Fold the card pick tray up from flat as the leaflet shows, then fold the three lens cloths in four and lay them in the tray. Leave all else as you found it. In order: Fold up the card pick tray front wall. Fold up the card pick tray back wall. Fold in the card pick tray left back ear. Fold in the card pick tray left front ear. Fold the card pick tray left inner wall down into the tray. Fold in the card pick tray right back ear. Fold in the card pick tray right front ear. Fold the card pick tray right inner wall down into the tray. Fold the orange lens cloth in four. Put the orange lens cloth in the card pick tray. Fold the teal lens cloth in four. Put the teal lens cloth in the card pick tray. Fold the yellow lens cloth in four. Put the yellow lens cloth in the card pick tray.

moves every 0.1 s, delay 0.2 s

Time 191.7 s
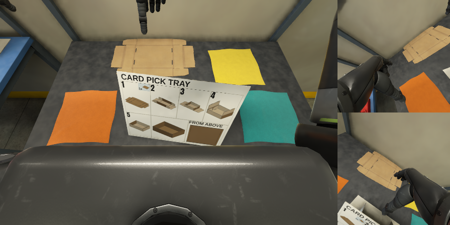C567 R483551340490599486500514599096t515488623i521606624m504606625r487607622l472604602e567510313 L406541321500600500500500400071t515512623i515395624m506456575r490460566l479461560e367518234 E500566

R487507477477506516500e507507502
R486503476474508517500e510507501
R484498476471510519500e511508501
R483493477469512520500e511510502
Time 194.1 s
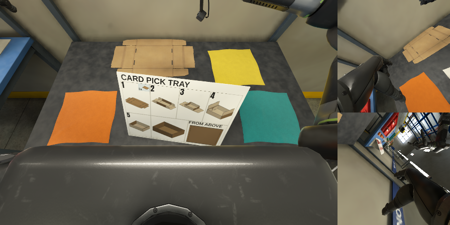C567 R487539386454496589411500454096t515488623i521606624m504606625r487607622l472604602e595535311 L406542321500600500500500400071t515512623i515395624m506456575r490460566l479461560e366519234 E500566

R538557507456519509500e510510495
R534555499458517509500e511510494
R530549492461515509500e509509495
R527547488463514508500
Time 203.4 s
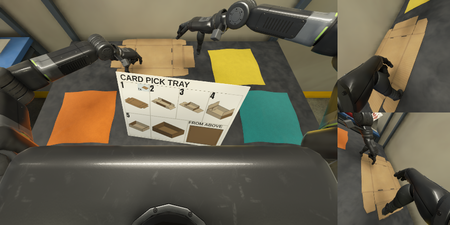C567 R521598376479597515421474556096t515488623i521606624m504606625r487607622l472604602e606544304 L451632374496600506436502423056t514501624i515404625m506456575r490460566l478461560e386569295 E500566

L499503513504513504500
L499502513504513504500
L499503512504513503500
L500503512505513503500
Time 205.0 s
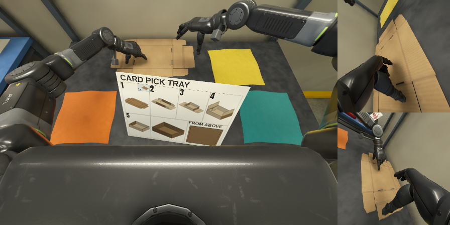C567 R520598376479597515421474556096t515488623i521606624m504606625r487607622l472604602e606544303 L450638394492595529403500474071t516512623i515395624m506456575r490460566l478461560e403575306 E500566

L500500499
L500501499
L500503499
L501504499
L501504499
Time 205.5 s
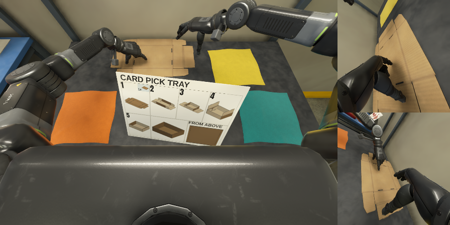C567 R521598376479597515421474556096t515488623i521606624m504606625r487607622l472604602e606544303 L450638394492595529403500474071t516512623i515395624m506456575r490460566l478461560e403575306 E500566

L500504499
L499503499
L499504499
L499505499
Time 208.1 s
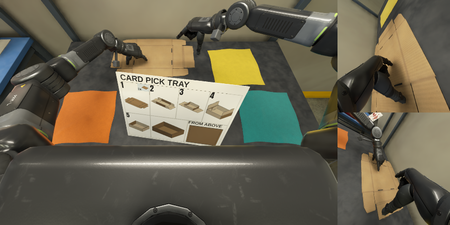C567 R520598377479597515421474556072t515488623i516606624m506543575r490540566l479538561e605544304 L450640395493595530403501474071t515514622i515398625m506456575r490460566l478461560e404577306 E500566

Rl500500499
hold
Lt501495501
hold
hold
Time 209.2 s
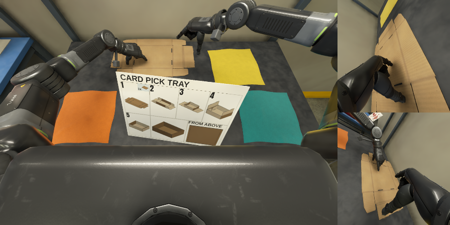C567 R520598377479597515421474556072t515488623i516606624m506543575r490541566l478539560e605544304 L450640395493595530403501474070t515512623i515398625m506456575r490460566l478461560e404576306 E500566

Lt501496501
hold
L497505498
hold
R498501499500500499500 Lt502497500
R496506498498501498500
R493511497496503497500
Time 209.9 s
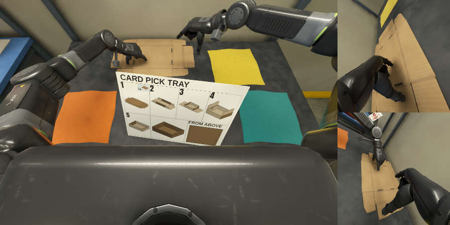C567 R520598376479597515421474556072t515488623i516606624m506543575r490541566l478539560e605544304 L450640395493595530403501474068t515511623i515400625m506456575r490460566l478461560e404576306 E500566

R491516496495504497500
R488519495495505496500e488501509 L498505498t502497501i502509502
R486523495494507495500e486503510
R484526494494508494500
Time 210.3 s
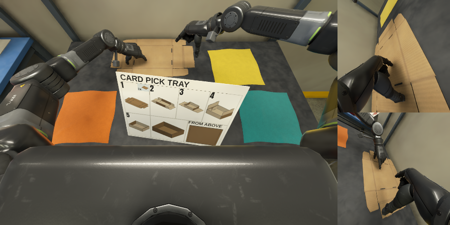C567 R518602376482598511422479559072t515488623i515606624m506543575r490541566l478539560e603544306 L450640395493595530404501474066t515510623i515400625m506456575r490460566l478461560e404576306 E500566

R484527495495509494500
R483527495496510494500 Lt502498500
R482527495497511495500e476499513
R481526495498511495500e472498514
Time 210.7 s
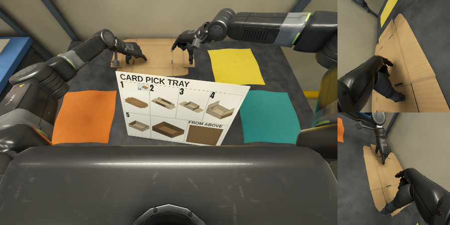C567 R513612373490599505427489568072t515488623i515606624m506543575r490541566l478539560e596544310 L450640394493595530404501474066t515510623i515400625m506456575r490460566l478461560e403576306 E500566

R481523496500511497500e472498513 Lt502498501
R480521497502510498500e474500511
R480518497503509499500e474500510
R480515496503508500500e474499509 L497505498
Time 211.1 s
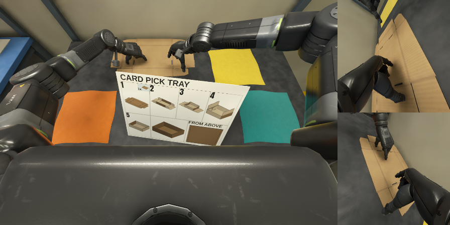C567 R507622372496600503437496577072t515488623i515606624m506543575r490541566l478539560e587544315 L450640394493595530403501474066t515509623i515401625m506456575r490460566l478461560e404576306 E500566

R481512497504507502500e478500507 Lt503499500
R482510497504505503500e480502506 Lt502499500
R484508497503504503500e482502505
R487506497503503503500e484500504
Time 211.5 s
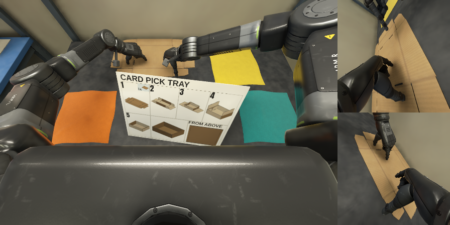C567 R499629371497600507446492584072t515488623i515606624m506543575r490541566l478539560e577544319 L450640395493595530403501474065t516509623i516401625m506456575r490460566l478461560e404576306 E500566

R491503498e488500503
R494502498502501502500e495500501
R497500499501501501500e496501501 Li501508502
Re500502500
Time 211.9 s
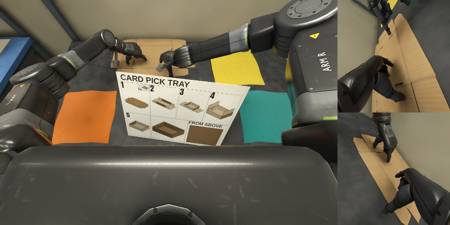C567 R494632370494599511450487585072t515488623i515606624m506543575r490541566l478539560e571544320 L450640395493595530403501474065t516509623i516401625m506456575r490460566l478461560e404576306 E500566

hold
hold
hold
R500499499
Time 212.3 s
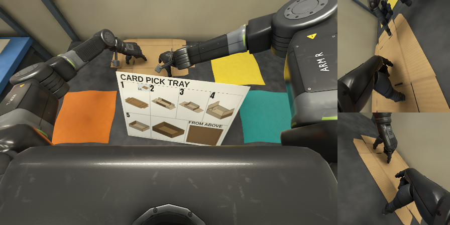C567 R493632370493599512450486586072t515488623i515606624m506543575r490541566l478539560e571544320 L450640395493595530403501474065t516509623i516401626m506456575r490460566l478461560e404576306 E500566

R500501499t500506501i500495501 Li501507501
R500503499t500511501i500489501
R500504499t500511501i500489501
R500504499t500510500i500488496 Lt502499500
R500504500t500510494i500486487
R500505500t500512486i501486483 Li501508502
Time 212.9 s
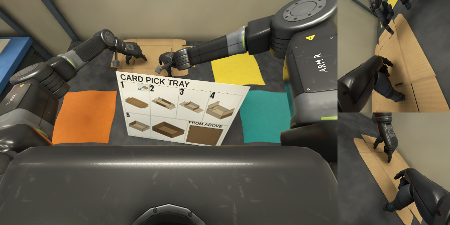C567 R493633370493599512450486586057t515498624i516595625m506543575r490541566l478539560e571545320 L450640395493595530403501474065t516509623i515401625m506456575r490460566l478461560e404576306 E500566

R500505499t500512484i500493489 Lt503499500
R500505499t500504490i500497494
R500504499t500502496i499501500
R500504500t500505499i500496499m500500498r500500499l501501499
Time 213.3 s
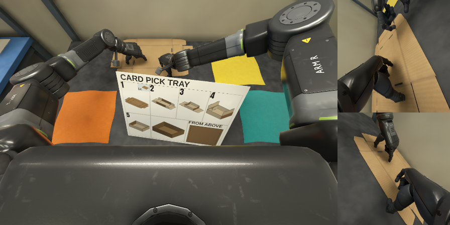C567 R493635370493599512450486586033t516513613i516578609m506543575r490541566l478539560e571547320 L450640395493595530403501474065t516509623i515401625m506456575r490460566l478461560e404576306 E500566

R500504499t500502498i500500499m500500499r501500500l501500500
R500504499t500505499i501496498r500500499l500500499
R500504499t500499499i500501500m500500501r500500501l500500501
R501505500i500501500
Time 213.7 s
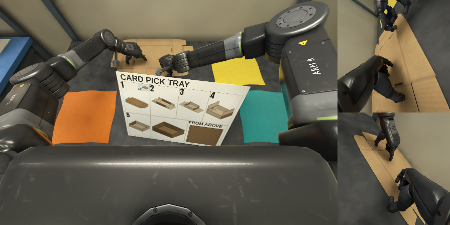C567 R493637370493599512450486586028t516517608i516576608m506543573r490541566l479539559e571549320 L450640395493595530403501474065t516509623i515401625m506456575r490460566l478461560e404576306 E500566

R501505500
R500505499
R500504499e496501501
R500504499e496500501
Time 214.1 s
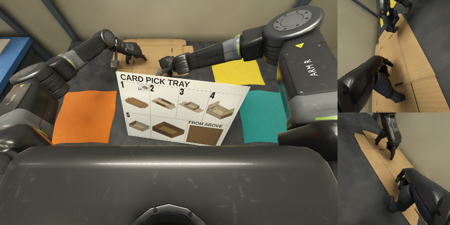C567 R493639370493599512450486586029t516517607i516577607m506543574r490541566l479539560e571551320 L450640395493595530403501474065t516509623i515401625m506456575r490460566l478461560e404576306 E500566

Re499500500
Lt503499500
hold
hold
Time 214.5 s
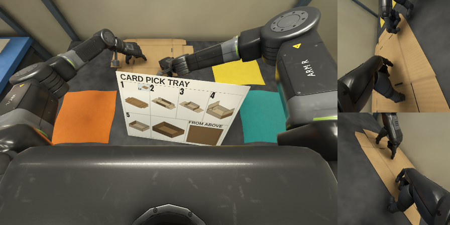C567 R493641370493599512450486586029t516516607i516577607m506543574r490541566l479539560e570551320 L450640394493595530403501474065t516509623i515401625m506456575r490460566l478461560e404576306 E500566

hold
R500500499
R500501499
R500502499
R500502500
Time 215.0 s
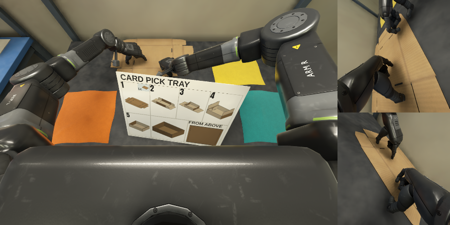C567 R493641370493599512450486586029t516516607i516577607m506543574r490541566l479539560e570552320 L450640395493595530403501474065t516509622i515401625m506456575r490460566l478461560e404576306 E500566

R500502500
R500502500
R501502499
R501502499
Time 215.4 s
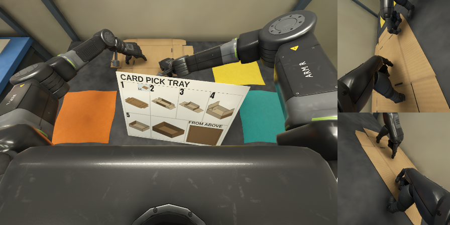C567 R493642370493599512450486586029t516516607i516577607m506543574r490541566l479539560e570553320 L450640395493595530403501474065t516509622i515401625m506456575r490460566l478461560e404576306 E500566

R501502499
R500502500
R500502500
R500502499
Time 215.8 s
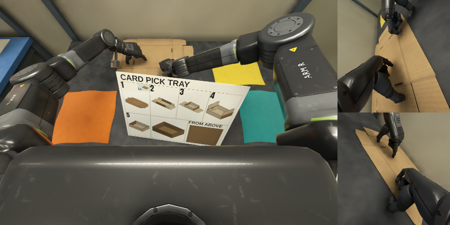C567 R493643370493599512450486586029t516516607i516577607m506543574r490541566l479539560e570554320 L450640395493595530403501474065t516509622i515401625m506456575r490460566l478461560e404576306 E500566

R500499499
hold
hold
hold
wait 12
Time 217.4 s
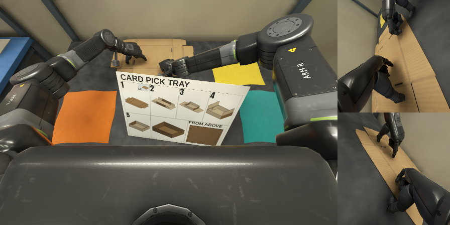C567 R493644370493599512450486586029t516516607i516577607m506543574r490541566l479539560e570554320 L450640395493595530403501474065t516509622i515401625m506456575r490460566l478461560e404576306 E500566

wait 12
R500500500499500499500
R500501501498500499500
R500501502498500499500
R500501502498500499500
R500501502498500498500
R500500502498500498500t500500499
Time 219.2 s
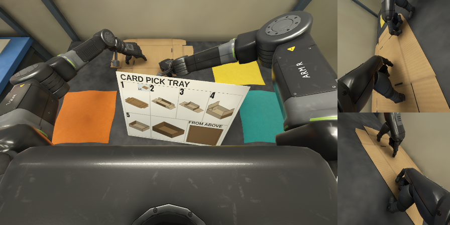C567 R493644370494599510450488586029t516516607i516577607m506543574r490541566l479539560e568553321 L450640395493595530403501474065t516509622i515401625m506456575r490460566l478461560e404576306 E500566

R501500503498500499500
R501500503498500499500
R500500501
hold
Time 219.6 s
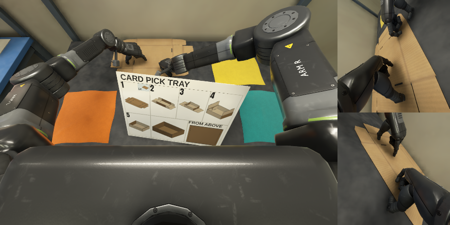C567 R493644371496600507450492586029t516517607i516577607m506543574r490541566l479539560e565551321 L450640395493595530403501474065t516509622i515401626m506456575r490460566l478461560e404576306 E500566

hold
hold
R501500500t501499500
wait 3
R500500499
hold
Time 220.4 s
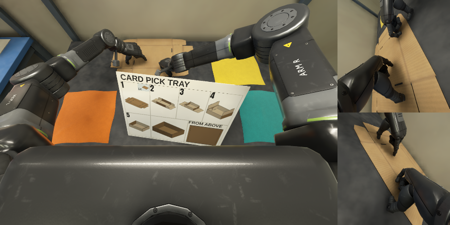C567 R493644372497600506450493586029t516517607i516577607m506543574r490541566l479539560e564550321 L450640395493595530403501474065t516509622i515401626m506456575r490460566l478461560e404576306 E500566

Rt500499500
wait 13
Rt500498501
hold
hold
hold
hold
R501500501
Rt501499500
R501500502500500500500
hold
R500500502
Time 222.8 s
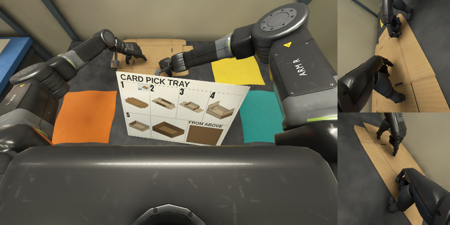C567 R493644372497600506450493586029t516516607i516577607m506543574r490541566l479539560e564550321 L450640395493595530403501474065t516509622i515401625m506456575r490460566l478461560e404576306 E500566

R500500502t499500499
R500500502
R501500502
R501499502
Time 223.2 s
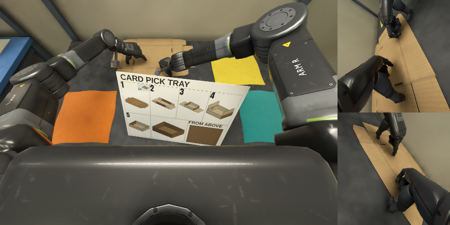C567 R493644373497600506450494586029t516516607i516577607m506543574r490541566l479539560e563550322 L450640395493595530403501474065t516509622i515401626m506456575r490460566l478461560e404576306 E500566

R501500502
R500500502
R500500502
hold
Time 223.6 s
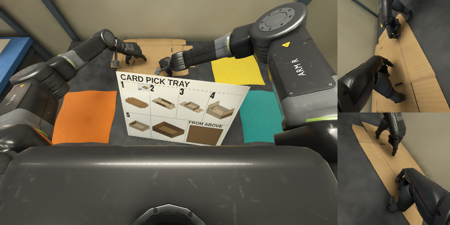C567 R493644374497600506450494586029t516516607i516577607m506543574r490541566l479539560e563550322 L450640395493595530403501474065t516509622i515402626m506456575r490460566l478461560e404576306 E500566

Rt499500499
R500499500
Rt499501499 Li502506501
hold
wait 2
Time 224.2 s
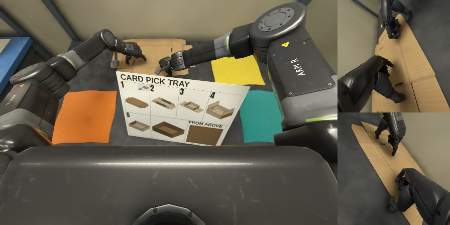C567 R493644374497600506450494586029t516516607i516577607m506543574r490541566l479539560e563550322 L450640395493595530403501474065t516509622i515402626m506456575r490460566l478461560e404576306 E500566

hold
Li502507502
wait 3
Li502506501
hold
Li503505501
hold
hold
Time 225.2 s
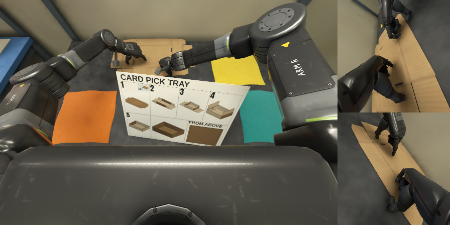C567 R493644374497600506450493586029t516516607i516577607m506543574r490541566l479539560e563550322 L450640395493595530404501474065t516509622i515402626m506456575r490460566l478461560e404576306 E500566

hold
hold
Rt501500500
hold
Li502506501
hold
Rt499500500
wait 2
Li503507502
hold
R501498500t499501499
R501497500e505503499
R501496501e506505499
R501496501e505505499
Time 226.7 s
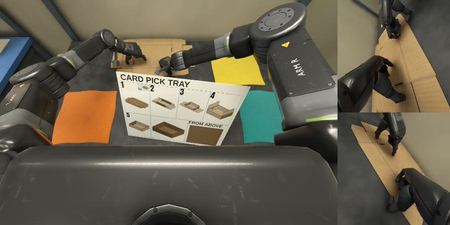C567 R493644374497600506450493586029t516516607i516577607m506543574r490541566l479539560e563550322 L450640395493595530404501474065t517509622i516402626m506456575r490460566l478461560e404576306 E500566

R501496501e504503499
R501496501e505504499
R501496501e505503499
R500496500t500499500e505505499 Li502506501
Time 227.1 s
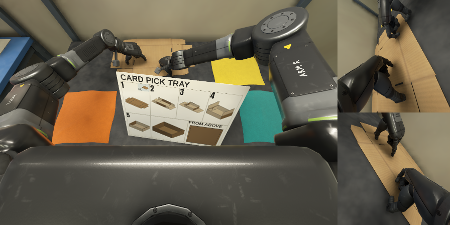C567 R493643374497600506450493586028t516517607i516577607m506543574r490541566l479539560e565552321 L450640395493595530404501473065t517509622i516402626m506456575r490460566l478461560e404576306 E500566

R500495500e504504499
R500496500e504504499 L499505497
R500496500e503504499
R501497500t501500500e504505499
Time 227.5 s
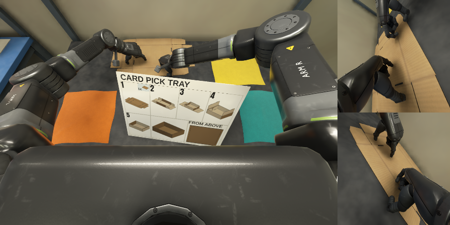C567 R493642375497600506450493586028t515517607i516577607m506543574r490541566l479539560e567553321 L450640395493595530404501473065t517509622i516402626m506456575r490460566l478461560e404576306 E500566

Re503502499
hold
hold
hold
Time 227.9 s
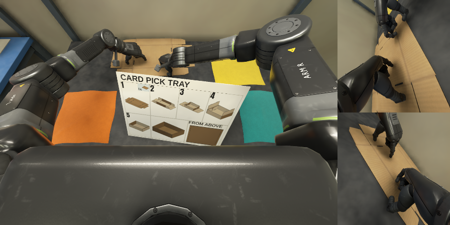C567 R493641375497600506450493586029t516517607i516577607m506543574r490541566l479539560e568555320 L450640395493595530404501473065t517509622i515402626m506456575r490460566l478461560e404576306 E500566

R500499499
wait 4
R500500497501497501500
R499501495501494501500
R499501493502492502500
R499501493502491502500
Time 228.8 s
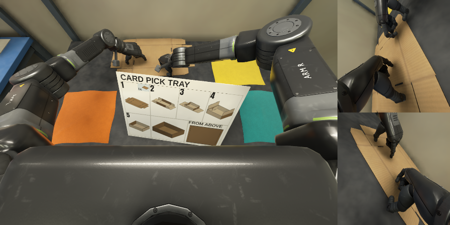C567 R493641374496600506448493585028t516517607i516577607m506543574r490541566l479539560e569555320 L450640395493595530404501473065t517509622i515402626m506456575r490460566l478461560e404576306 E500566

R500502493502491502500
R500502494502491502500
R500503496
R500503498
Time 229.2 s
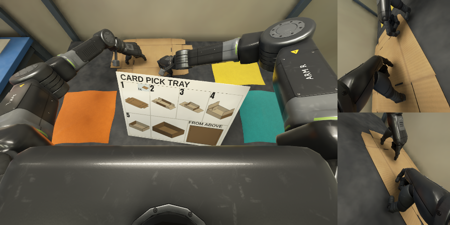C567 R492642372493599508439489578028t516517607i516577607m506543574r490541566l479539560e571556320 L450640395493595530404501474065t517509622i515402626m506456575r490460566l478461560e404576306 E500566

R500503499
R500502500
hold
hold
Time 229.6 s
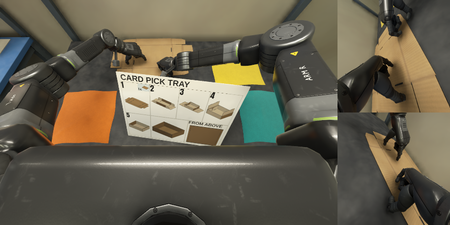C567 R492643372492599509436488576028t516517607i516577607m506543574r490541566l479539560e572557319 L450640395493595530404501473065t517509622i515402626m506456575r490460566l478461560e404576306 E500566

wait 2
R501500499
R501501499
R501502499
R500502499
R500502500
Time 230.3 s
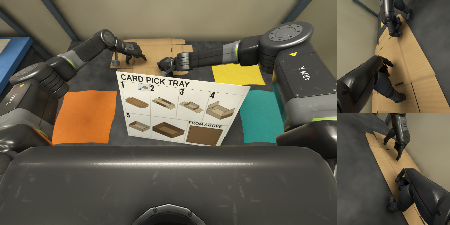C567 R492644372492599509436488576028t516517607i516577607m506543574r490541566l479539560e572558319 L450640395493595530404501474065t517509622i515402626m506456575r490460566l478461560e404576306 E500566

R500501501
R500501502
R500501502
R501501502501500500500t499499500
